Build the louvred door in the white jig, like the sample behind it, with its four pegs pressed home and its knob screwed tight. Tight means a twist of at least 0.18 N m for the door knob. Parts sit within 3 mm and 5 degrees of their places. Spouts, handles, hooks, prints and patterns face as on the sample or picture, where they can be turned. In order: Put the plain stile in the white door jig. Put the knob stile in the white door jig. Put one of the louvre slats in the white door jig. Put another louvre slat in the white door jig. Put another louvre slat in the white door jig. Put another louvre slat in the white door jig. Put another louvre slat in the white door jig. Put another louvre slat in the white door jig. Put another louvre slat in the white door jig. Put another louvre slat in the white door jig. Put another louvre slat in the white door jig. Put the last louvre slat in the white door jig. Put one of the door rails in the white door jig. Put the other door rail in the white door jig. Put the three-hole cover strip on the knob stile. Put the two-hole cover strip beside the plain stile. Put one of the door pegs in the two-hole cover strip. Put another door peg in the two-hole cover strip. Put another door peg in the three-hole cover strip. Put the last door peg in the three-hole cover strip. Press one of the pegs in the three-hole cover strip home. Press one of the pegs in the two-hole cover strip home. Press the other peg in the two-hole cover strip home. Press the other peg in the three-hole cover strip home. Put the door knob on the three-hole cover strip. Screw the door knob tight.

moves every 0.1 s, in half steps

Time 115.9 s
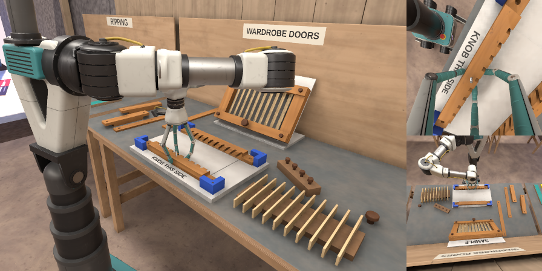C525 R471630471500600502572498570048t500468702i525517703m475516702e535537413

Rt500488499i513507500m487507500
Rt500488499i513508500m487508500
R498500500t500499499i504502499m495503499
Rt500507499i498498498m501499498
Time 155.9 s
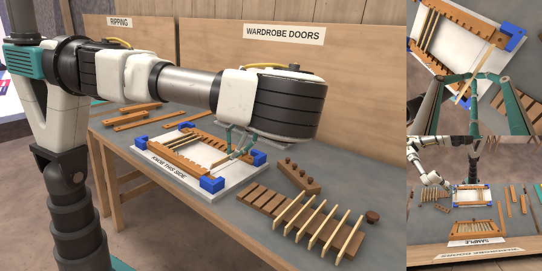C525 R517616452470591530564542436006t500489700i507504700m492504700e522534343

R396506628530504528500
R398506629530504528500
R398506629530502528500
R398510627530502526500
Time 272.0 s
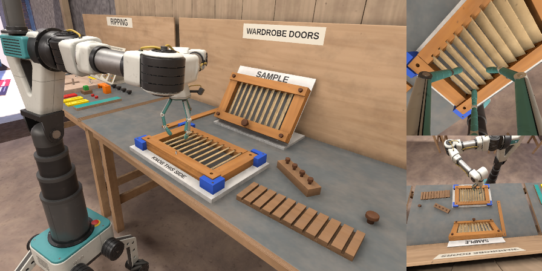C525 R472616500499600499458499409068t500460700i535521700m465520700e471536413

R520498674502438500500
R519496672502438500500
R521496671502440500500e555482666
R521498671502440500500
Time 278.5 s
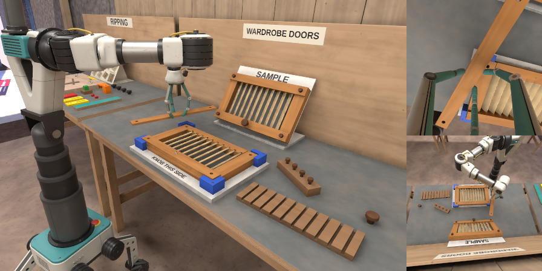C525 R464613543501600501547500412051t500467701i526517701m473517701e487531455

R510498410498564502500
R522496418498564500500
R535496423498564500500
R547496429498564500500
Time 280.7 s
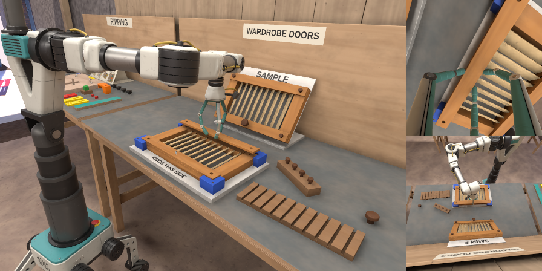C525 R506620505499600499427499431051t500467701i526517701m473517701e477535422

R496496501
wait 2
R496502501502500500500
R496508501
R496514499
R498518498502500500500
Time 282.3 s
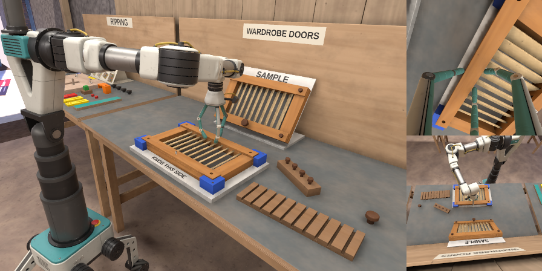C525 R506625505499600501427500431061t500462701i530519701m468520701e476535422

R498498500t500498499i505502499m494503499
Rt500502499i502500499m497501499
Rt500503499
Rt500503499i500499499m500499499
hold
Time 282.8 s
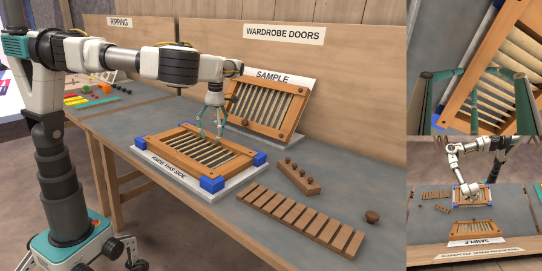C525 R506625505499600501427500431066t500464699i534520700m463521700e477535422

hold
R498484498
R498470498
R498450498
R496436501
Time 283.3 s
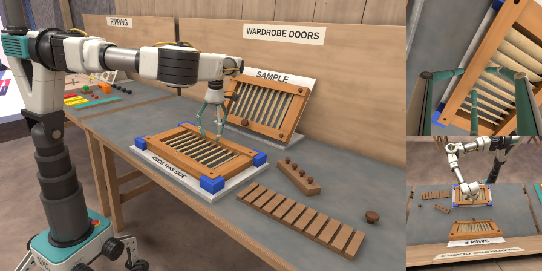C525 R506621505499600501427500431066t500464699i534520700m463521700e476535421

R496436501498500498500
R496446501
R498466498
R498480500
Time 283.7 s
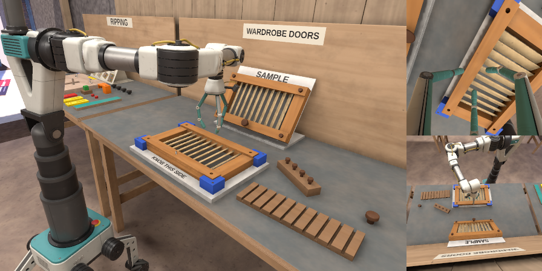C525 R506613505500600500427500431066t500464699i534520700m463521700e476534421

hold
hold
hold
hold
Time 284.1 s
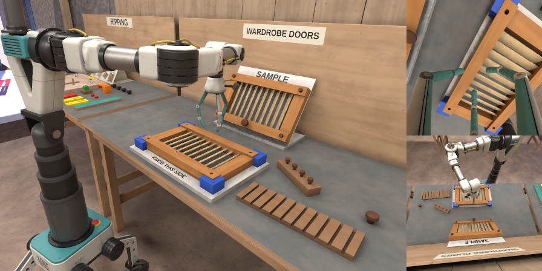C525 R506612505500600500427500431066t500464699i534520700m463521700e476534421

B499498500
B496492500
B492482500
R501500494 B488471500
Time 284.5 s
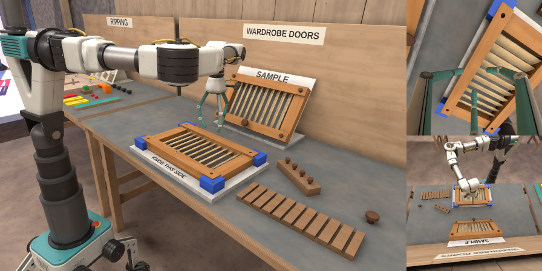C525 R508611502500600499427500431066t500464699i534520700m463521700e478534418

B484461500
B480454499
B478448499
B476444499
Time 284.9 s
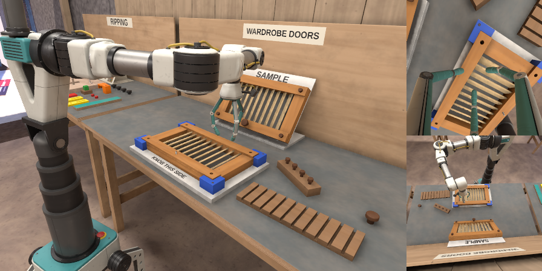C525 R521612482500600500427500432066t500464699i534520700m463521700e489534401

B474441500
B473440499
B473439499
B474440499
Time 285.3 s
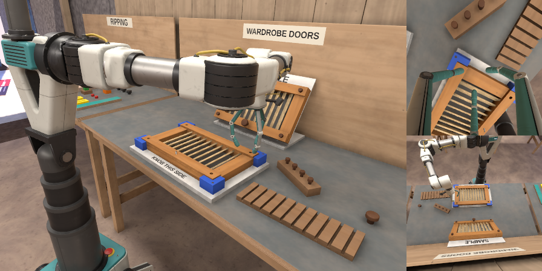C525 R537612458500600500427500432066t500464699i534520700m463521700e505534378

B475443500
B478448499
B480455499
B484462499
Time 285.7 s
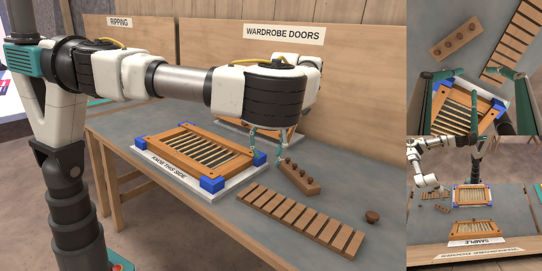C525 R551613439500600500427500432066t500464699i534520700m463521700e519534357

B487470500
B491480500
B495490500
hold
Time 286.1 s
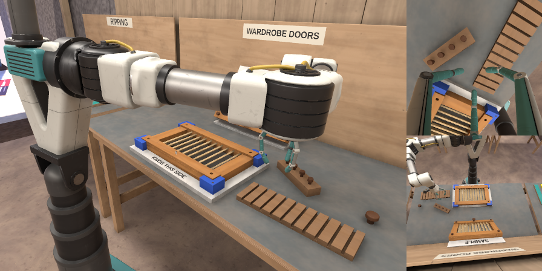C525 R555612432500600500427500432066t500464699i534520700m463521700e525534349

hold
hold
hold
hold
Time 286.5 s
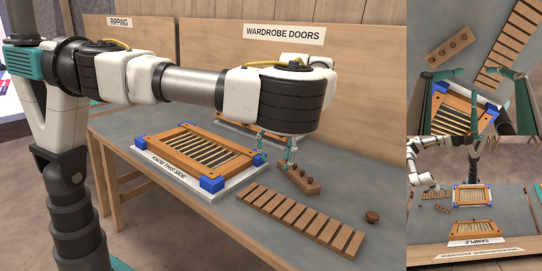C525 R554612433500600500427500432066t500464699i534520700m463521700e524534349

hold
hold
hold
hold
R498498500500498500500i499500500m501500500
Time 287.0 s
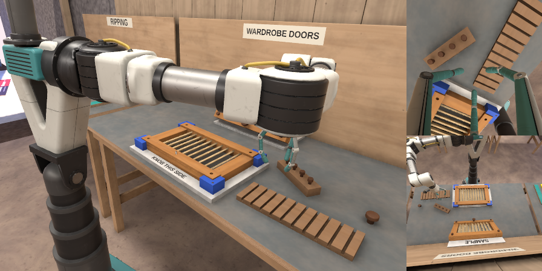C525 R555612432500600500427500432066t500464699i534520700m463521700e525534349

R501498506500488500500t500506500i495497500m506497500
R505498515500476500500t500511500i490494500m511494500
R512500526500458500500t500512500i489494500m511494500
R516502536500444500500t500505500i489494499m511493499
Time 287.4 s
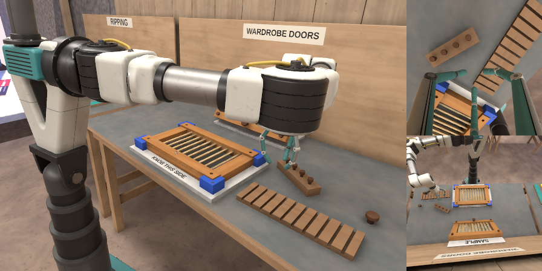C525 R556612434500600500432500426049t500472699i527516700m471517700e526534351

R519502541500434500500t500505500i495497499m510494499
R522502545502428500500i496497500m505497500
R522502545502426498500t500501500i500499500m501500500
R522504545502426498500t500504499i493496499m506497499
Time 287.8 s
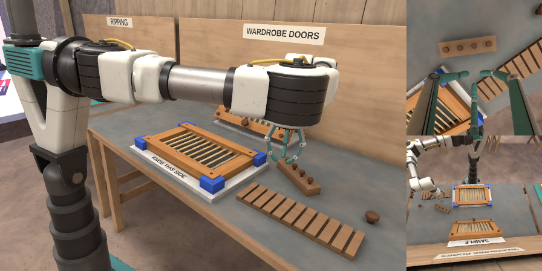C525 R560613441500600500468500405031t500479699i519511699m481511700e529534358

R522504545500426498500t500501500i499499500m502499500
R523504544500426500500t500504499i495497499m506496499
R522502545500426500500t500499501i502501501m498501501
R522502545502426500500
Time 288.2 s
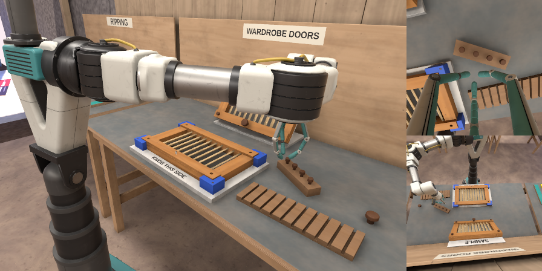C525 R564614449500600500509500400023t500482699i515509699m485509699e532535366

R522502545502426500500e514498548
R522504545502426500500
R524502546500426500500
R523502544500426498500
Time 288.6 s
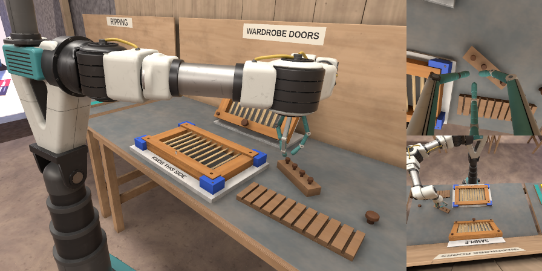C525 R568615456499600500549500413028t500480700i518510700m483510700e534535374

R522504545500426498500
R521508543502430500500
R515516534502444500500
R511522524502460500500
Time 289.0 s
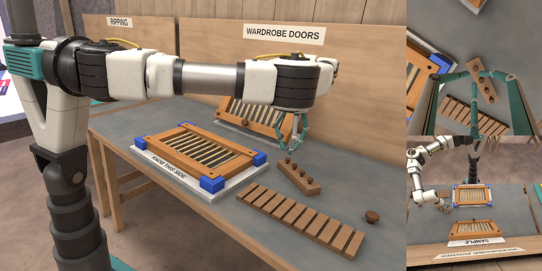C525 R572617463499600500578500438028t500480700i518510700m483510700e535536382

R505518513500476498500
hold
hold
hold
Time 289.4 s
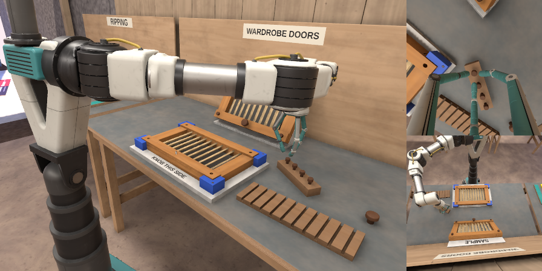C525 R573620465500600500584500446028t500480700i518510700m483510700e535537384

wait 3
R498496498
hold
hold
R498512498
R498526498
R496538499
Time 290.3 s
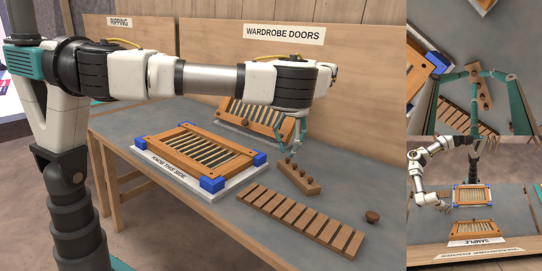C525 R573621465500600500584500446028t500480700i518510700m483510700e535537384

R496538499
R496528499
R498514498502500500500
hold
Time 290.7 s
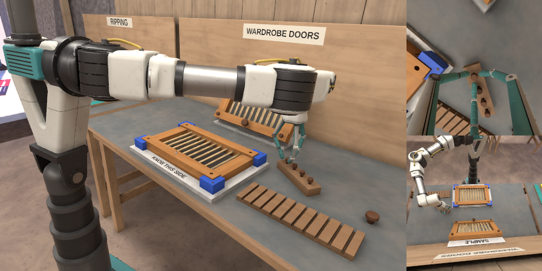C525 R573627465500600500584500446028t500480700i518510700m483510700e535539384

hold
hold
Rt500504501i496498501m504497501
Rt500505501i494497500m506497500
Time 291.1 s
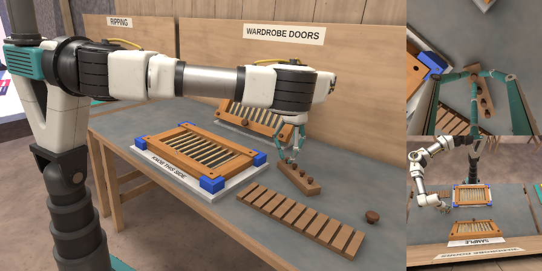C525 R573627465500600500584500446024t500482700i516509700m484509700e535539384

Rt500506500i494497499m506496499
Rt500507499i493496499m508496498
Rt500508499i493496499m507496499
Rt500508498m507496498
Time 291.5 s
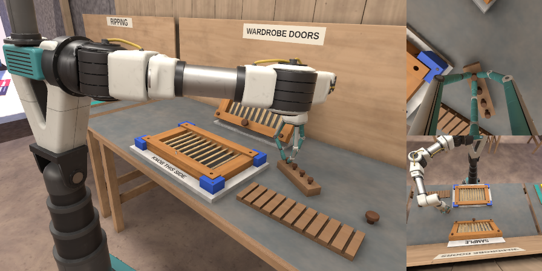C525 R573627465500600501584500446014t500487701i512507700m489507700e535539384

Rt500509497i493496498
Rt500511497
Rt500511497m506495498
Ri494495498
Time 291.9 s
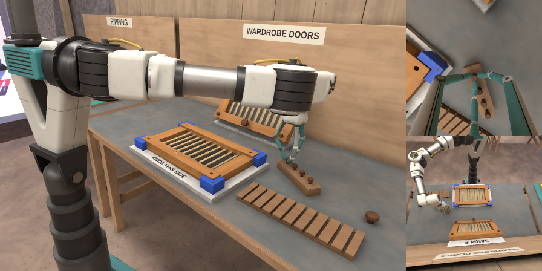C525 R573627465500600501584500446013t500489700i511508701m489508700e535539384

Rt500511496i494494497
hold
hold
R496476499
